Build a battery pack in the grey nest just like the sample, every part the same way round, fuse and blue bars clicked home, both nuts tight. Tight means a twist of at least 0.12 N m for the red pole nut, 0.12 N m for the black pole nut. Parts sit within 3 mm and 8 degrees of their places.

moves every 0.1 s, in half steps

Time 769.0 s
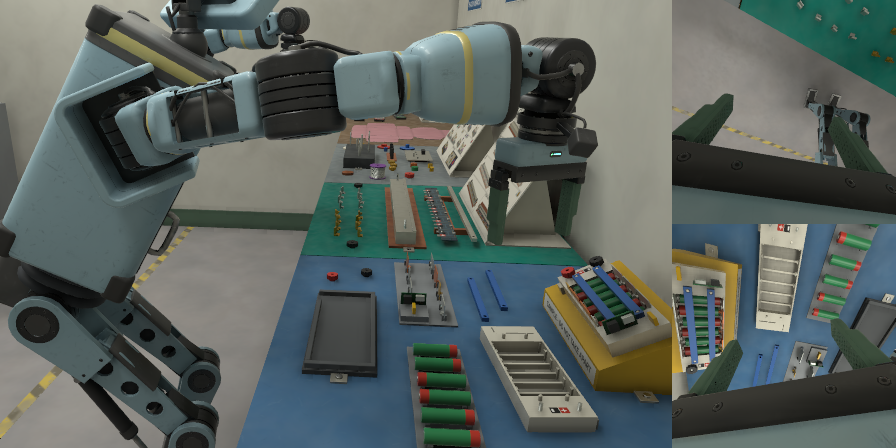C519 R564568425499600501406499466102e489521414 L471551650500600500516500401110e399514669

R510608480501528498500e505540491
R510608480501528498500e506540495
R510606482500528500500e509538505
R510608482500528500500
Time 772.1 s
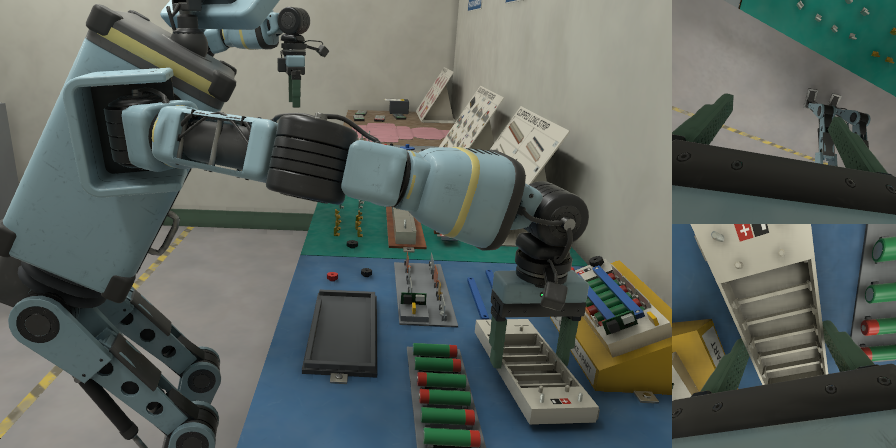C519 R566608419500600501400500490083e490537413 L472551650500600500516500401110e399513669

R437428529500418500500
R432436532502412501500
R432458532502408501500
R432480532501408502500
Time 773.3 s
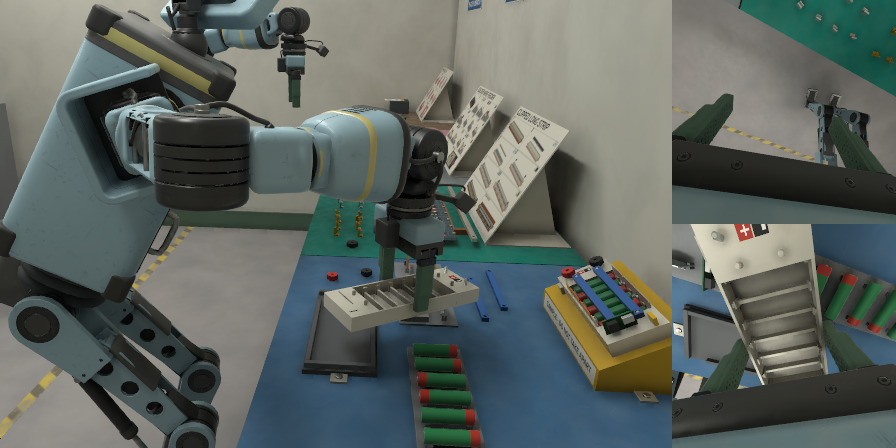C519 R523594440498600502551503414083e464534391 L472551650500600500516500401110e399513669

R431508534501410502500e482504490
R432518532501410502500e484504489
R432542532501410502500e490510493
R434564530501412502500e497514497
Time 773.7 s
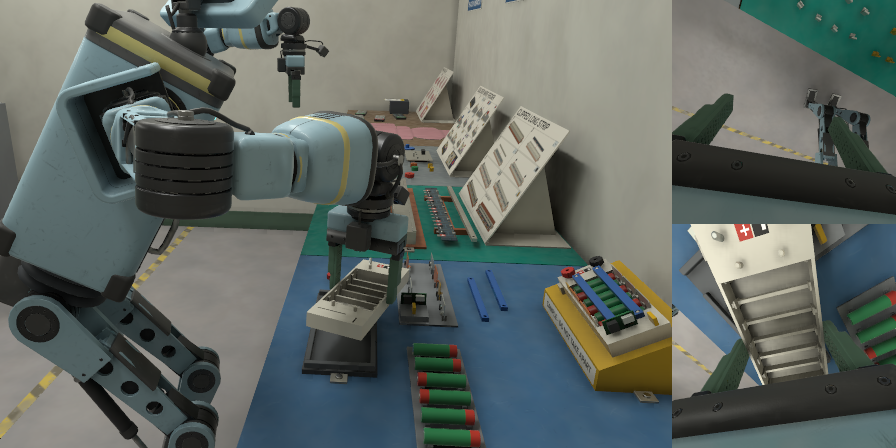C519 R509599447496600501594504465083e460536389 L471551650500600500516500401110e399513669

R454550522499440502500
R481520509500474500500
hold
hold
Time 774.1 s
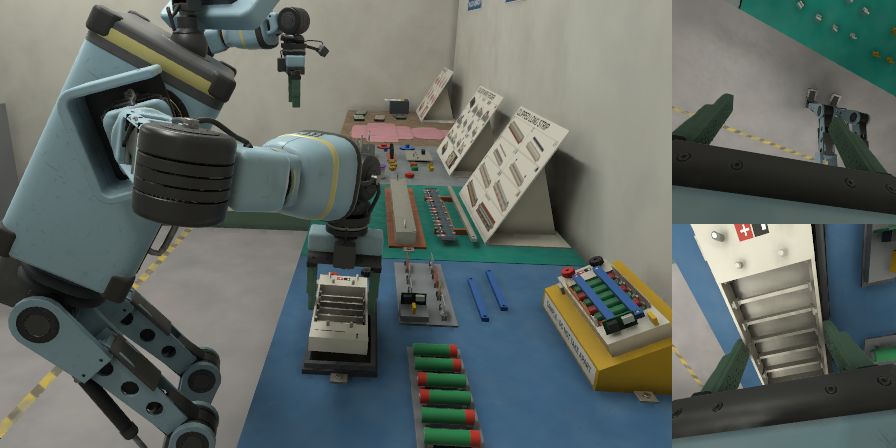C519 R503606450495600499600504493083e460537389 L472551650500600500516500401110e399514669

hold
hold
R502500501
R503504503500502500500
R502508507
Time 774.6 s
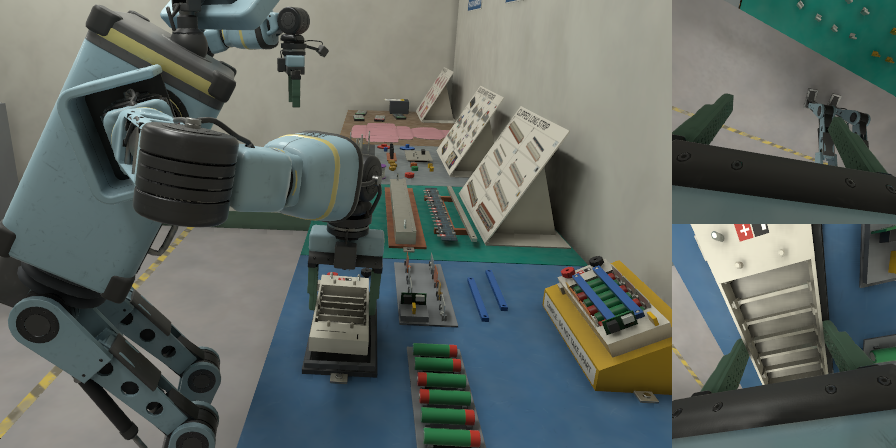C519 R503607450495600500600504491083e461537390 L471551650500600500516500401110e399514669

R502506507
R503504505
R501504502502500499500
R500508500503500497500
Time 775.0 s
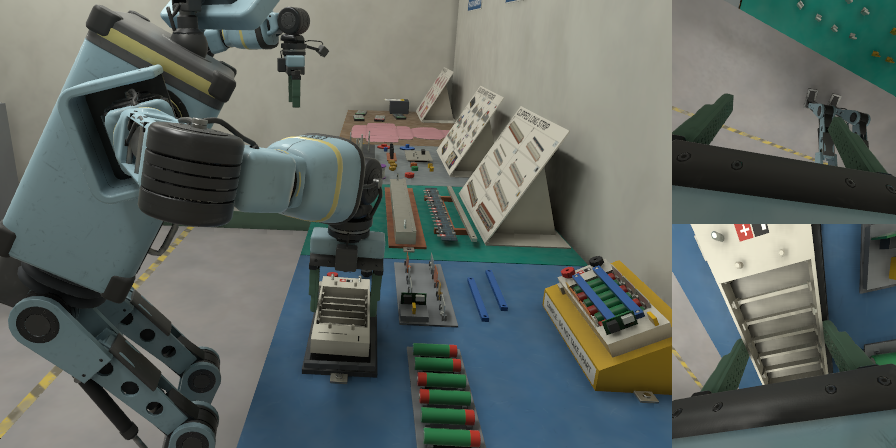C519 R504608451496600500600504491083e462537390 L472551650500600500516500401110e399514669

R498508499504500495500
R498508499502500494500
R498510499501500496500
R500500500500500500500
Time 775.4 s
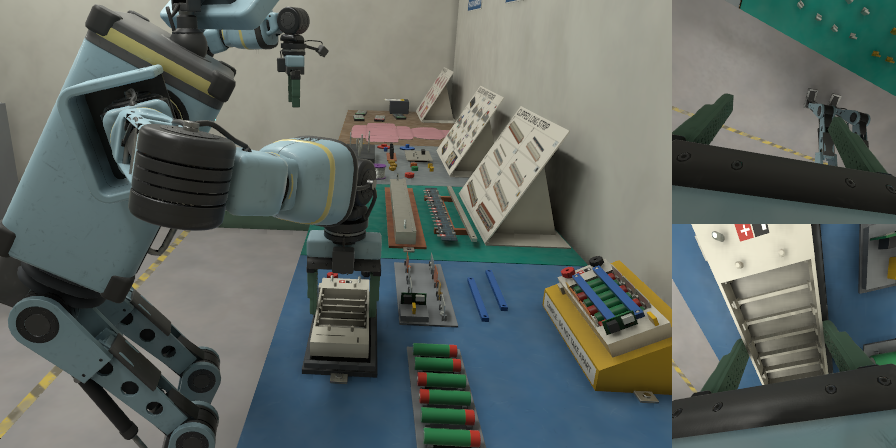C519 R503608451500600501600501491083e460538389 L471551650500600500516500401110e399514669

hold
R501500498500500500500
hold
hold
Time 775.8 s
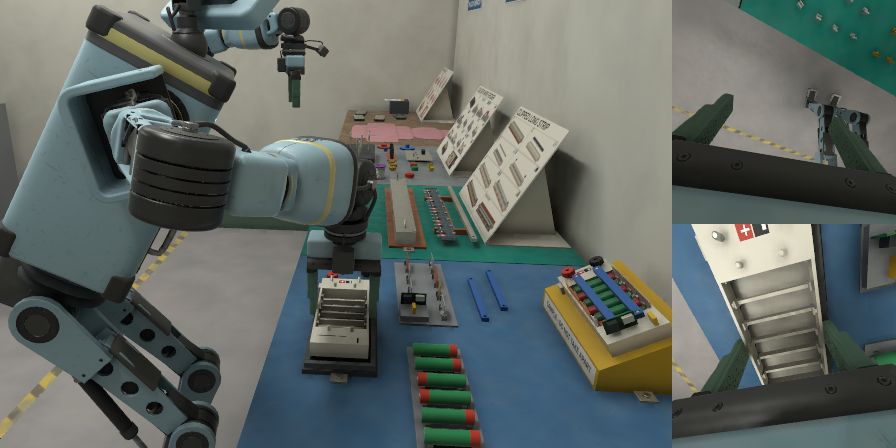C519 R503608451499600501600501491083e460538389 L471551650500600500516500401110e399514669

hold
hold
R500502500
R500504500
hold
hold
R500506500
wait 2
R501506498
hold
R498506499
hold
R498504501502500501500
R499506502
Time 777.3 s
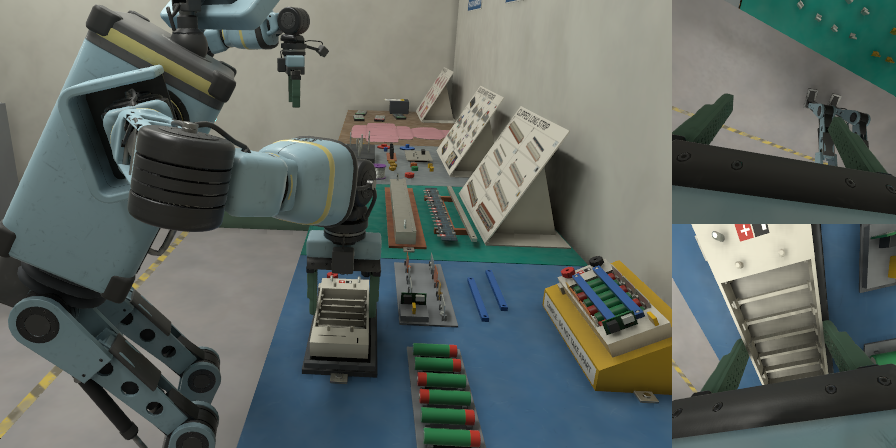C519 R503608451499600501600501491083e459538389 L471551650500600500516500401110e399514669

hold
R501506502
R503506503
R504506501
R503506497
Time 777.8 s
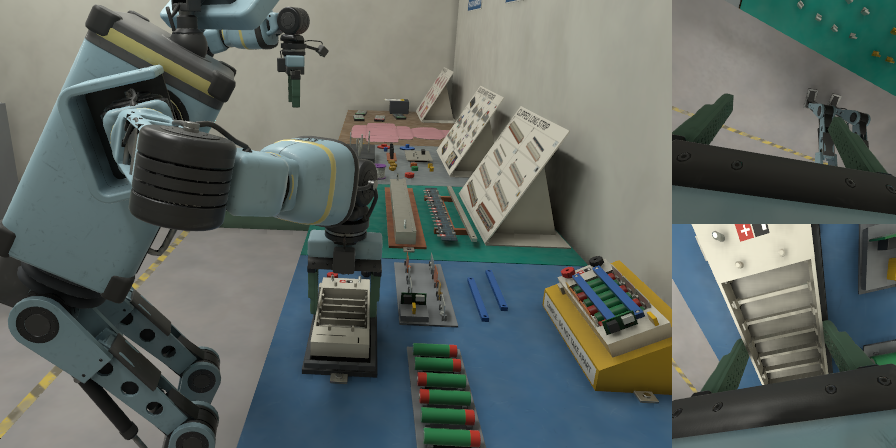C519 R504608451499600502600501491083e460538389 L471551650500600500516500401110e399514669

R502506494
R499506496
hold
hold
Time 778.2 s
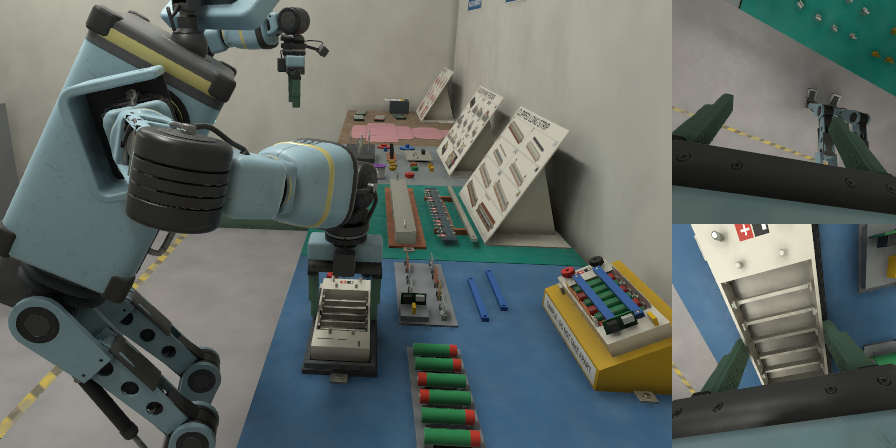C519 R504609451500600503600500491083e459538389 L472551650500600500516500401110e399514669

R500504500
R500506500500500500500
R500504500501500498500
R500504500501500498500
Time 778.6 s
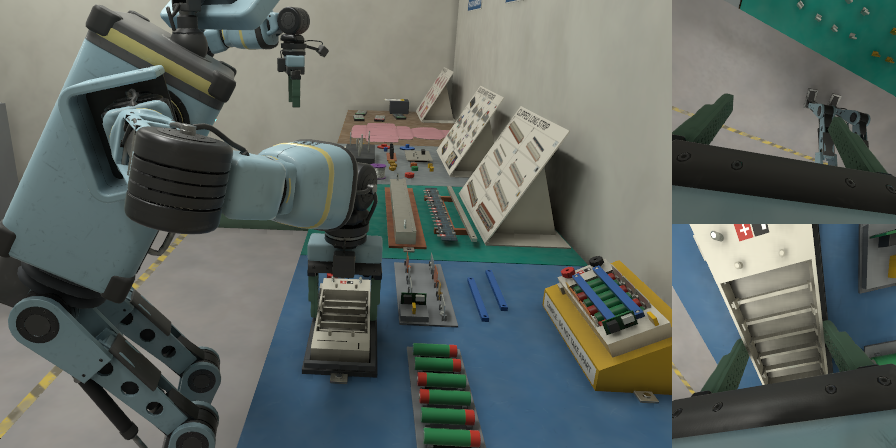C519 R504609451500600503600500491083e459538389 L471551650500600500516500401110e399514669

R500504500502500499500
R500506500
R500506500502500501500
R500506500499500502500
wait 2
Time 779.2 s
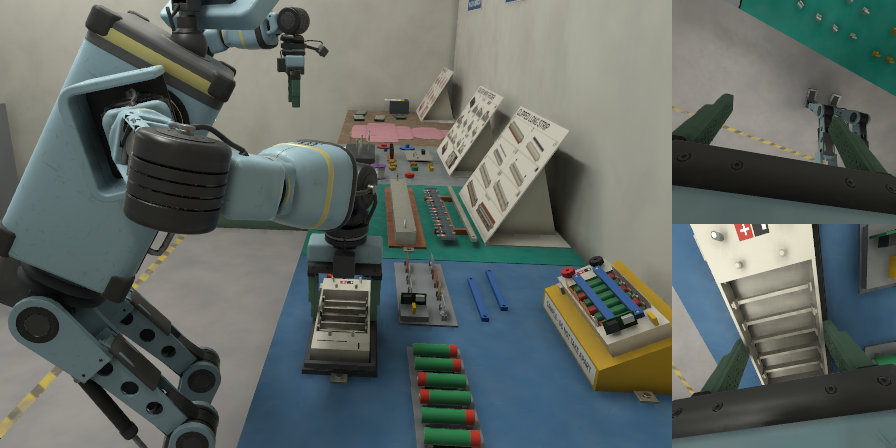C519 R504609451500600504600501491083e459538389 L471551650500600500516500401110e399514669

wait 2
R499506498
hold
R498504499
R498504501
R498506501
R499506502
R499506504
R501504502
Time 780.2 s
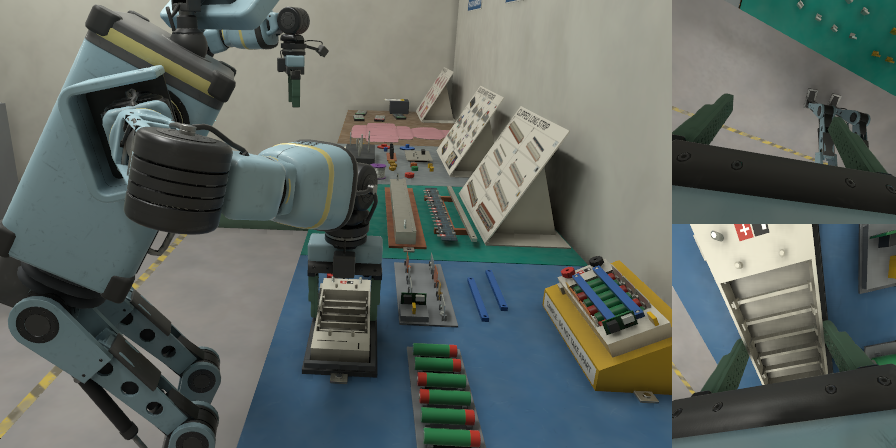C519 R504610451500600503600500491083e459538389 L471551650500600500516500401110e399514669

hold
R502506499
R501506496
R502506494
R500506494
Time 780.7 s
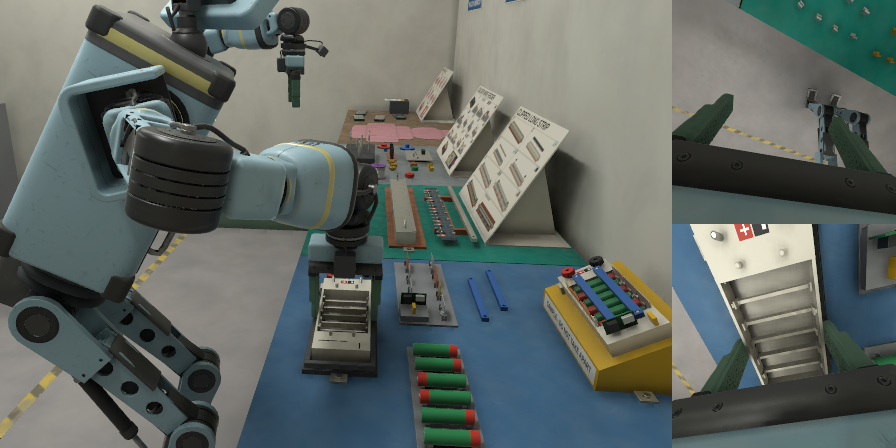C519 R504610451500600503600501491083e459538389 L471551650500600500516500401110e399514669

R500506494499500502500
R497506495
R495504496
R494506498
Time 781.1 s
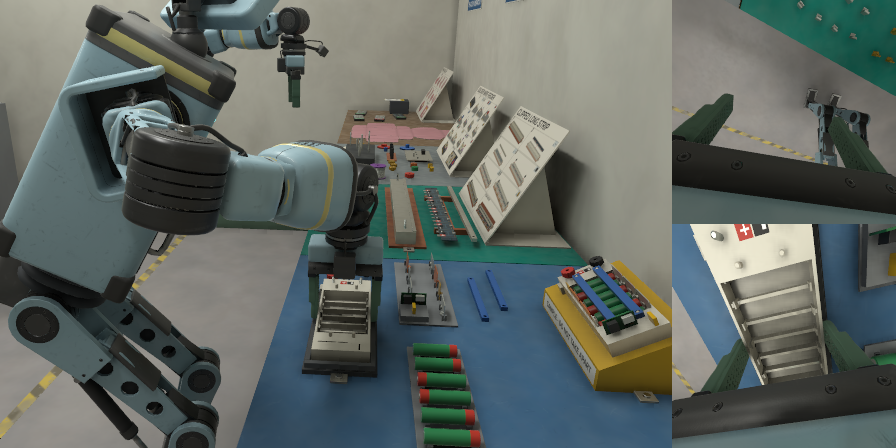C519 R504610450500600503600501491083e458539389 L471551650500600500516500401110e399514669

R493504502
R494506505
R492506506
R491504508
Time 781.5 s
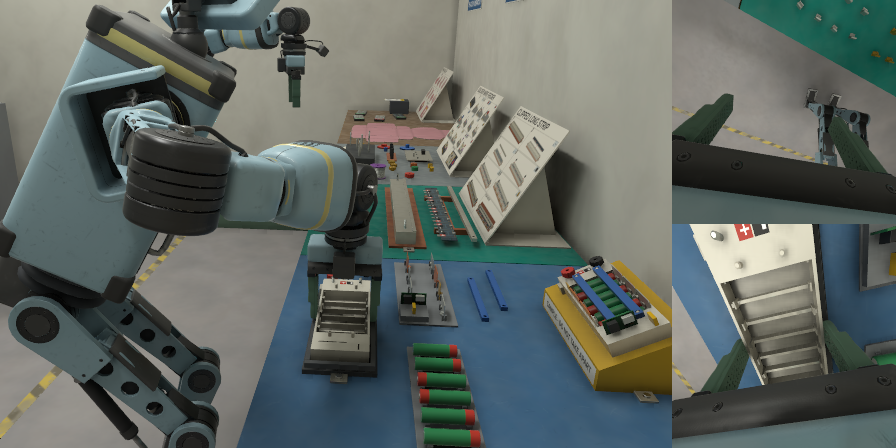C519 R504610450500600503600501491083e458538389 L472551650500600500516500401110e399514669

R491504508
R491504508
R493506504
R495506503
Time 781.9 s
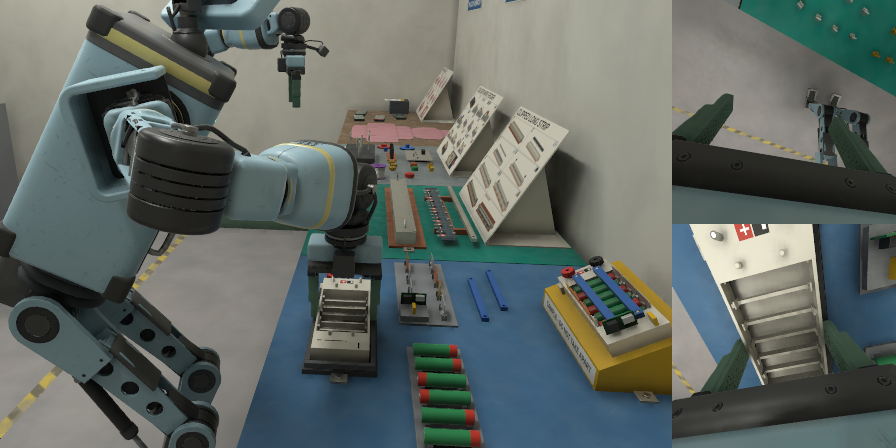C519 R504610451500600503600500491083e459538389 L472551650500600500516500401110e399514669

R498506501
R500506500
R502506499
hold
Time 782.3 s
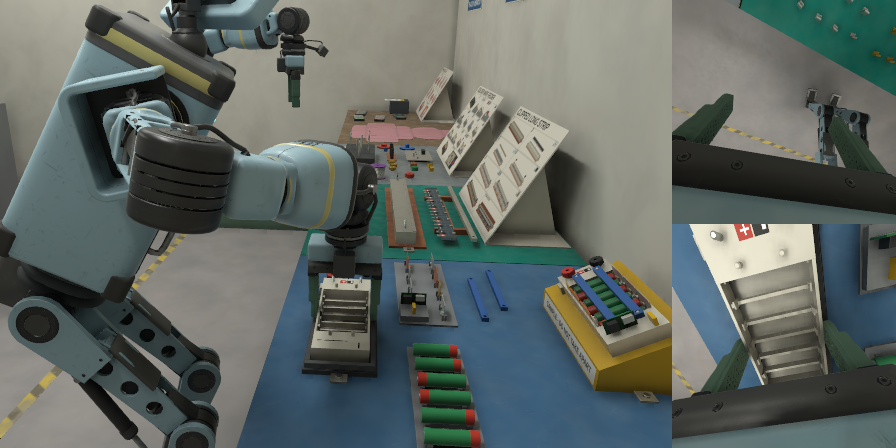C519 R504610451500600503600500491083e459538389 L471551650500600500516500401110e399514669

R502504499
hold
R502506501
hold
R501504502
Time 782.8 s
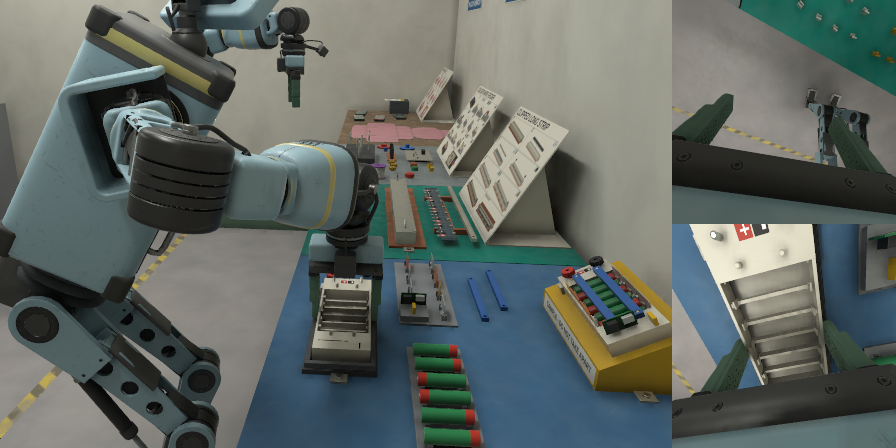C519 R504610451500600503600500491083e459538389 L471551650500600500516500401110e399514669

R503504503
hold
R505506504
R508504502
hold
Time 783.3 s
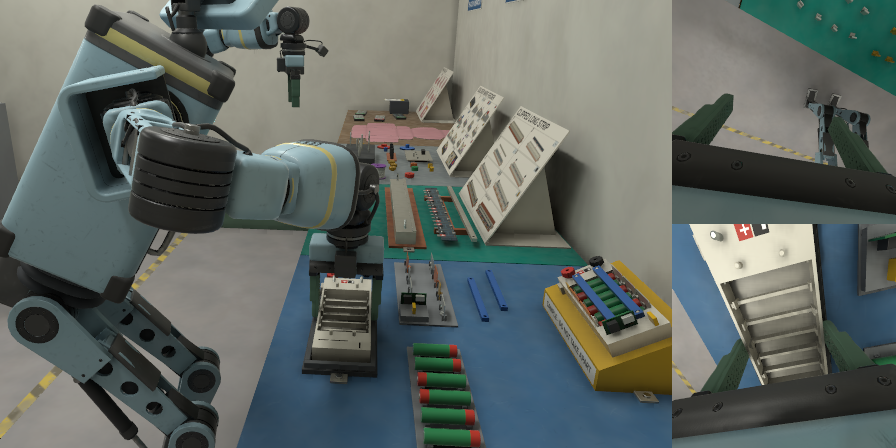C519 R504610451499600503600501491083e460538389 L471551650500600500516500401110e399514669

R510504501
R513504500
R502500501500500500500
hold
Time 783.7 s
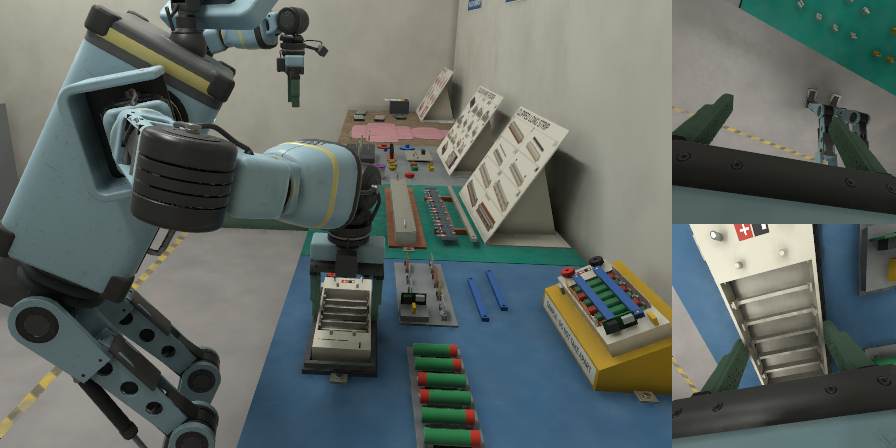C519 R504609451498600503600502491083e460538389 L471551650500600500516500401110e399514669

hold
hold
hold
R502502501500500500510
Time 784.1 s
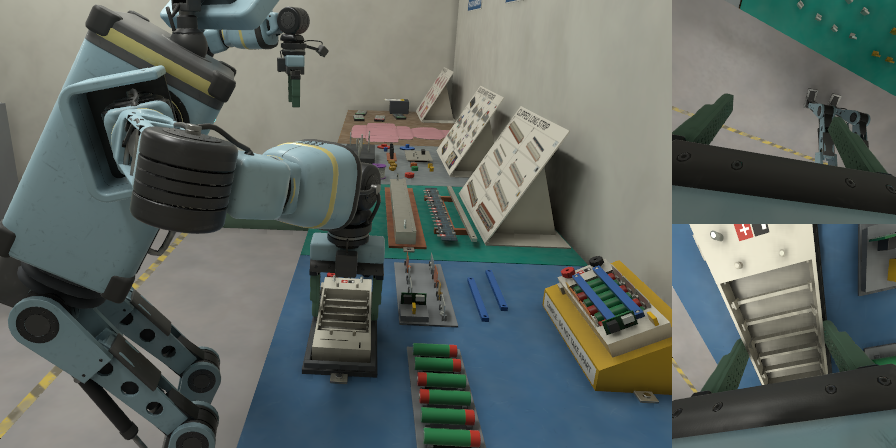C519 R504610451498600503600502491083e460538389 L471551650500600500516500401110e399514669

hold
hold
hold
R500498500501500498500
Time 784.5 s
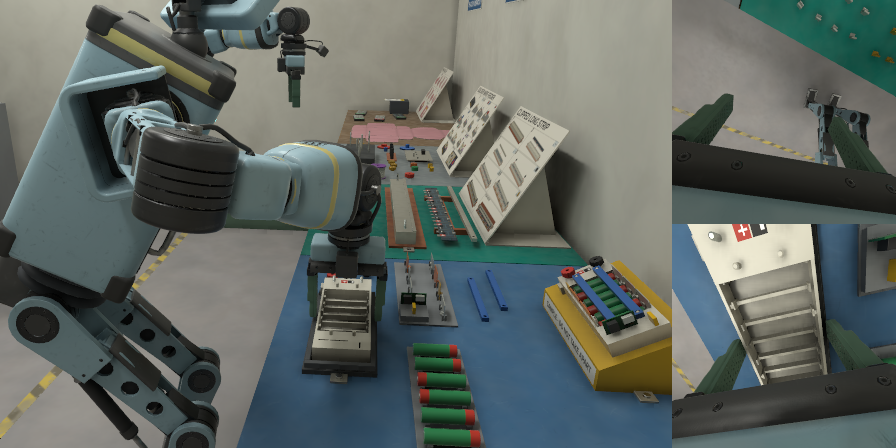C519 R505610451499600503600502491093e460538389 L471551650500600500516500401110e399514669

R500496500503500497486
R500498500503500497500
hold
hold
hold
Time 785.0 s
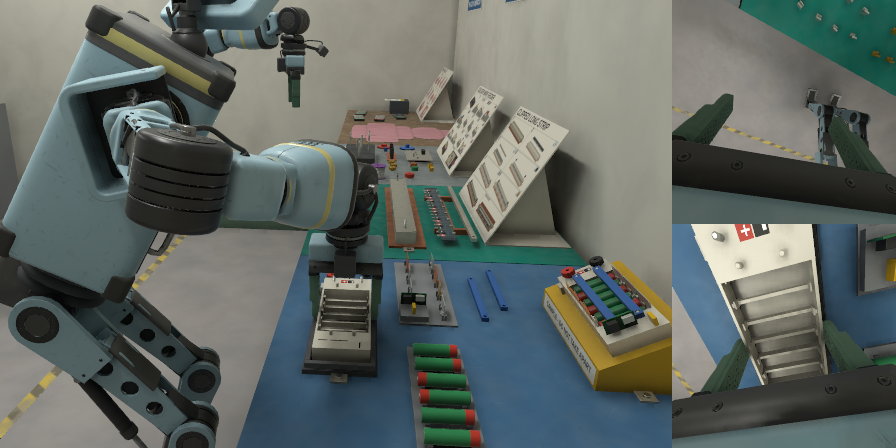C519 R504609451500600504600500491083e459539389 L471551650500600500516500401110e399514669

hold
R501500498
R501498496500500500500
R500498494
R500498492
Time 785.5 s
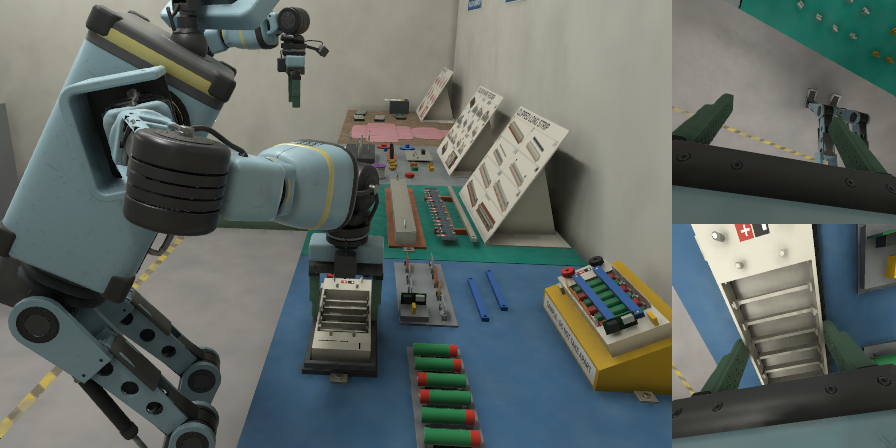C519 R504609450500600504600501491083e458539389 L472551650500600500516500401110e399514669

R499498489
R499498489
R498500491
R500500494
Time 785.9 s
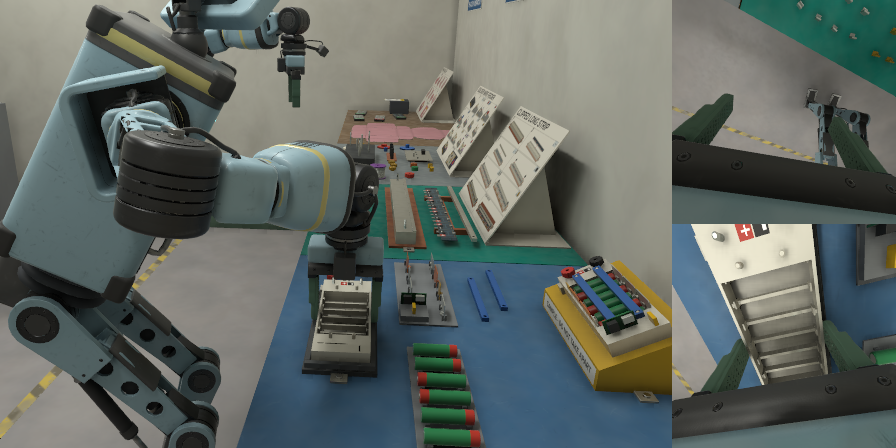C519 R504609448500600504600500491083e456539388 L472551650500600500516500401110e399514669

R499500496
R499500496
R500500494
R500500500500500500500
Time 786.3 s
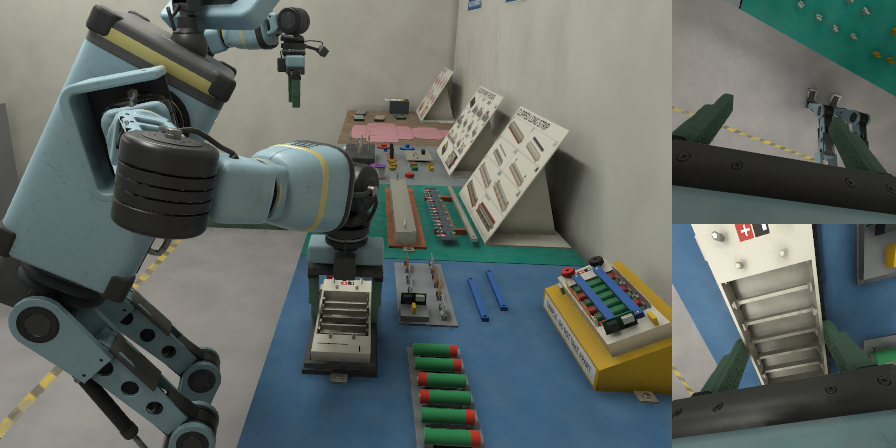C519 R504609448500600505600500491083e456539388 L471551650500600500516500401110e399514669

hold
hold
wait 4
R498502499498500501500
R498504499494500500500
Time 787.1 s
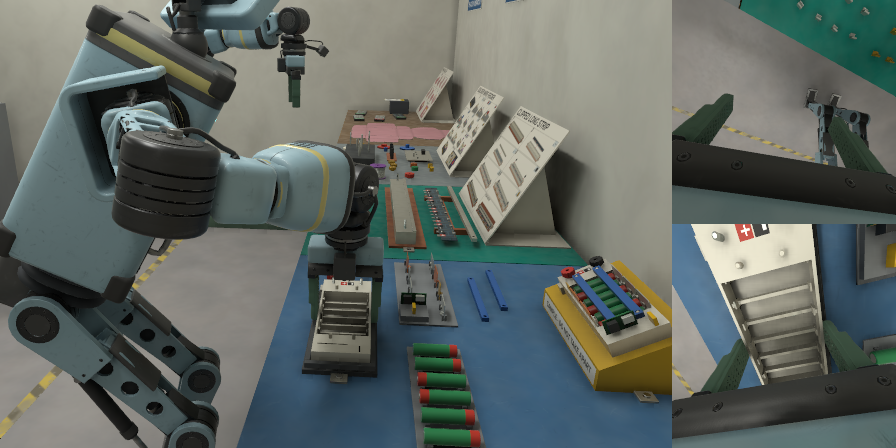C519 R504609448500600504600501491083e456539388 L472551650500600500516500401110e399514669

R500506500494500500500
R500506500494500500500
R500506500
R500504500
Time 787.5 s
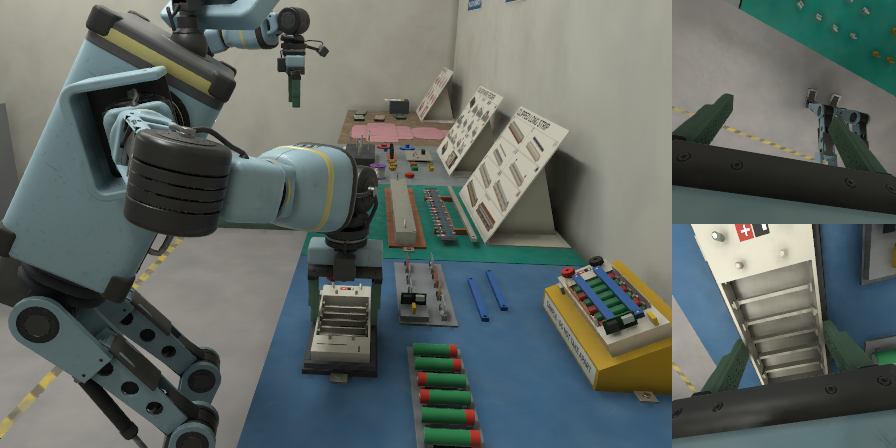C519 R504611448500600500600500491083e459539389 L472551650500600500516500401110e399514669

R500502500
hold
hold
R500502500500500500510
hold
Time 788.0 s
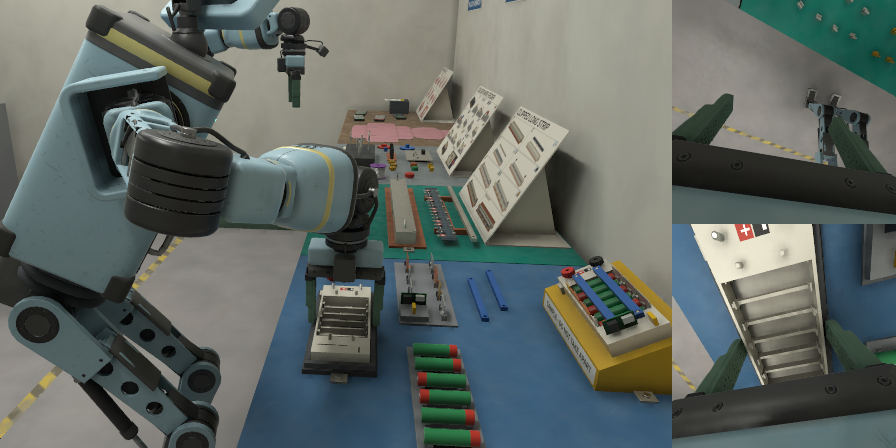C519 R504611448499600500600501491093e459539389 L472551650500600500516500401110e399514669

R500502500
hold
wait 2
R500482500
R505464506
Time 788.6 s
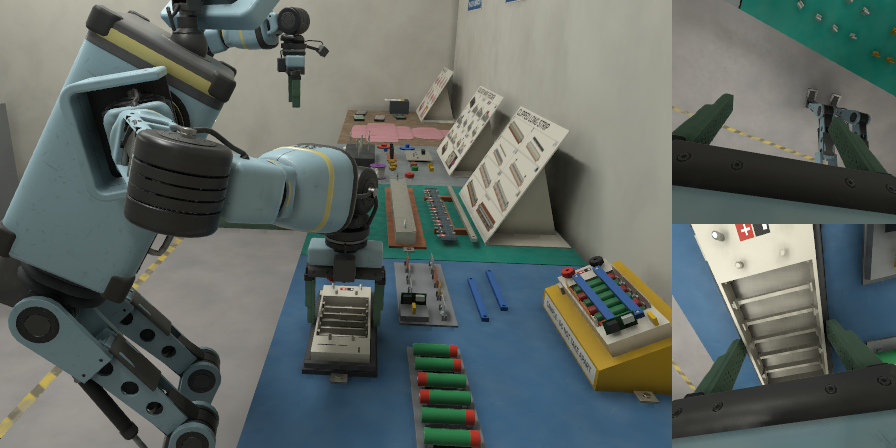C519 R504610448499600500600501491093e458539389 L472551650500600500516500401110e399514669

R522454532
R542456561500500500460
R557472582500500500460
R561490589500500500460e598474569
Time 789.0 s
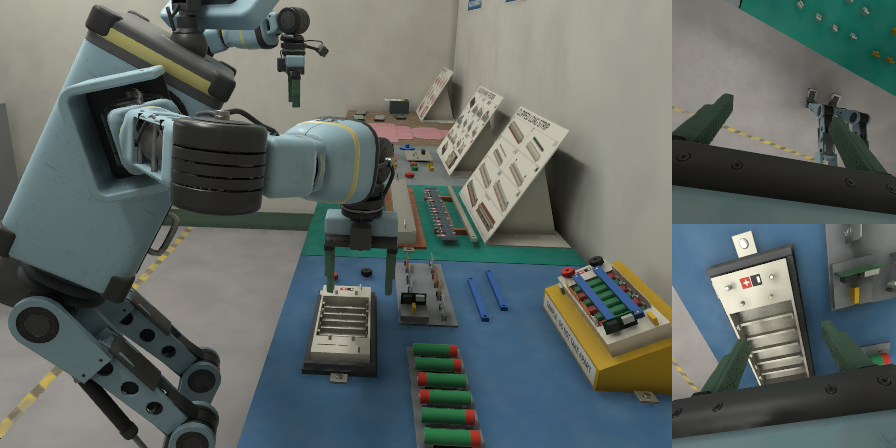C519 R512601459499600500600501491076e471535395 L471551650500600501516500401110e399514669

R563500590500500500460
R563500590500500500460
R563502590500498500467
R563502590
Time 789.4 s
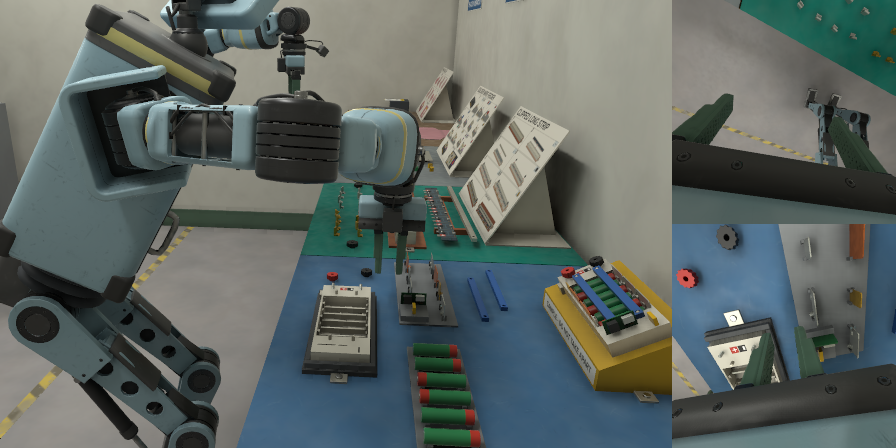C519 R526601479499600500600501492018e490532413 L472551650500600501516501401110e399513669

R560516587501500498500e560502587
R552528576e547506579
R532522545
R512506516
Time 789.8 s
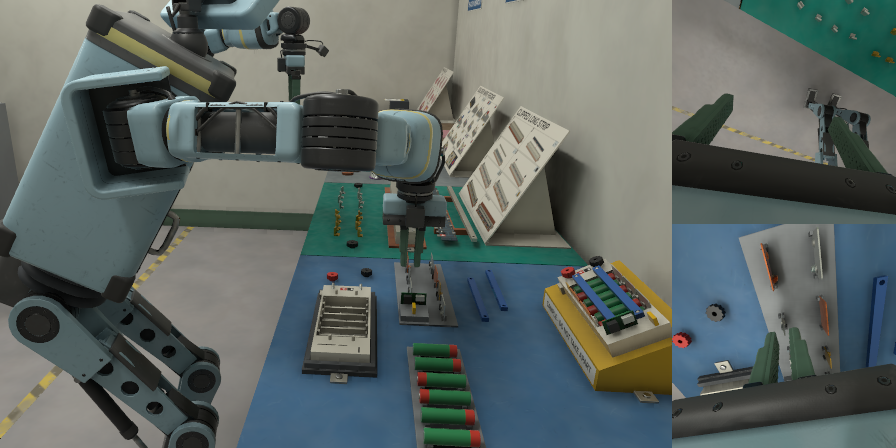C519 R536605494499600500600501492014e500533429 L472551650500600501516500401110e399513669

hold
R499500498
hold
hold
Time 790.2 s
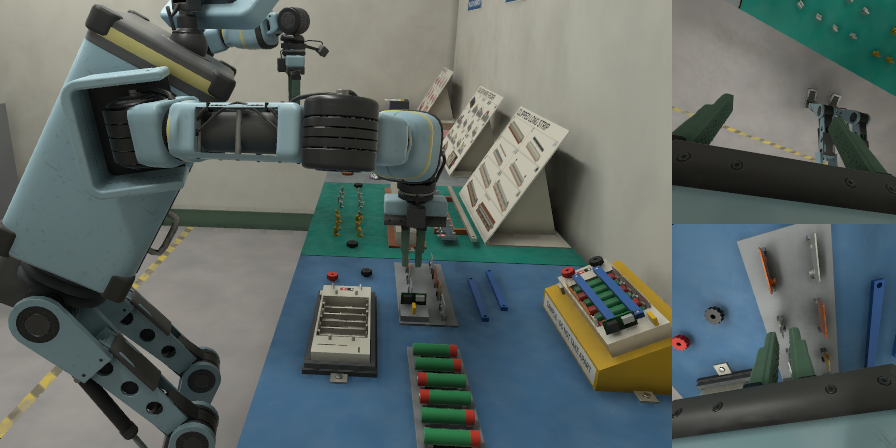C519 R536605494499600500600501492014e500533429 L472551650500600500516500401110e399513669

R499516504
R496528505
R497522503
R499506502
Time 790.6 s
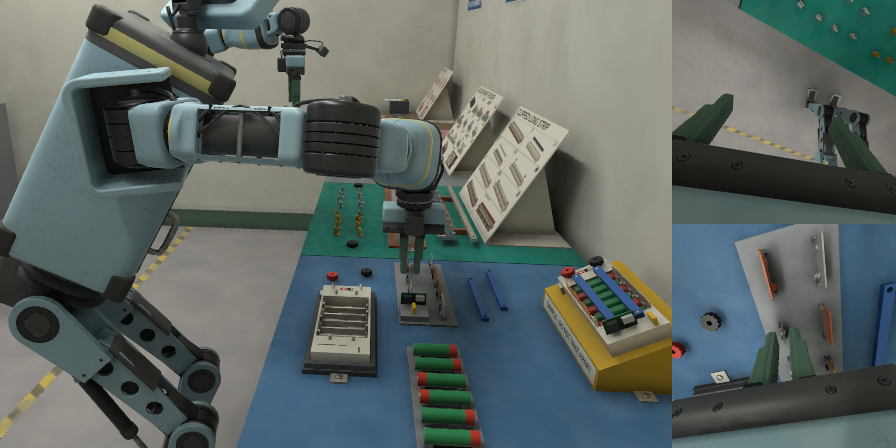C519 R536609495500600500600500492014e501535430 L472551650500600500516500401110e399513669

hold
R500500500500500500486
hold
hold
hold
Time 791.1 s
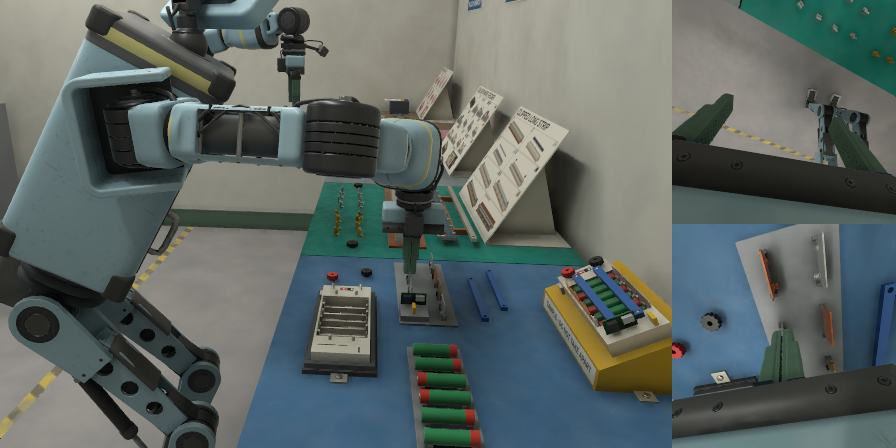C519 R536609495499600500600501492000e501535430 L471551650500600500516500401110e399513669

hold
hold
R502488501
R497474495
R483458474500500500500
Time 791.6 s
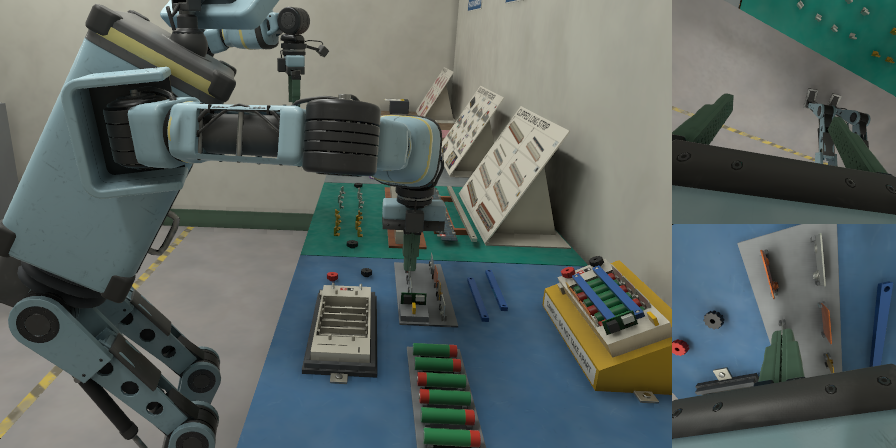C519 R536606495499600500600501492000e500534429 L472551650500600500516500401110e399513669

R464452447
R451468427499500502500e453478425
R445488419
R443498418499500504500
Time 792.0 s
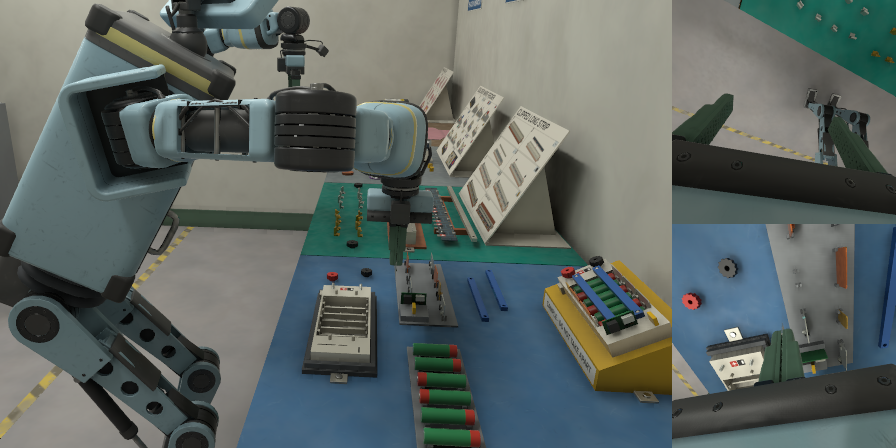C519 R526600481499600500600501492000e491530414 L471551650500600500516500401110e399513669

R441500418
R444500416501500502500
R444500416501500504500
R443500418
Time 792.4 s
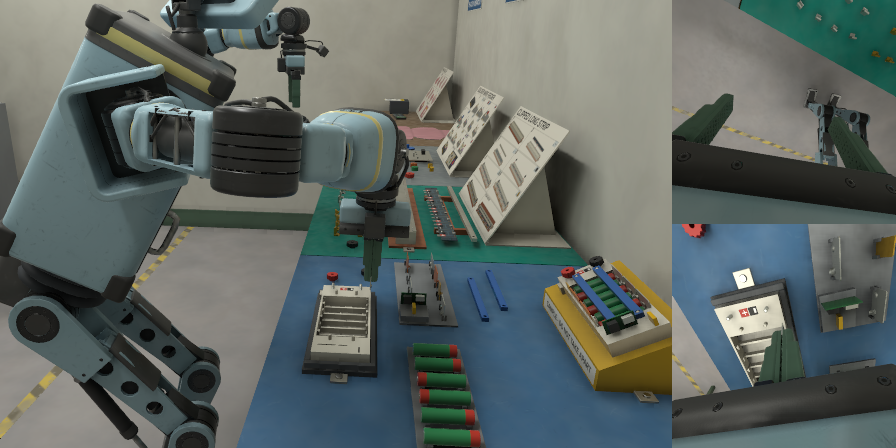C519 R514600463497600500600503492000e475533398 L471551650500600500516500401110e399513669

R443500418
R443500418499500502500
R443502418
R445508419499500504500
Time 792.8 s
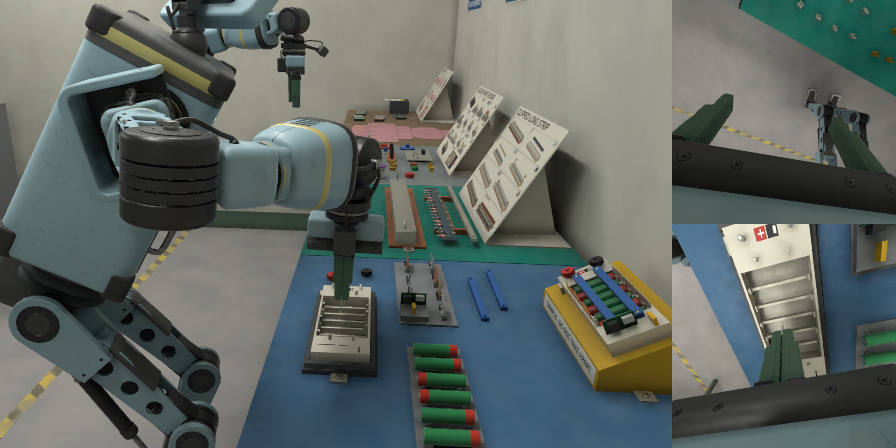C519 R501600446496600500600504492000e454538387 L471551650500600500516500401110e399513669

R450514424
R470510455
R490504484
hold
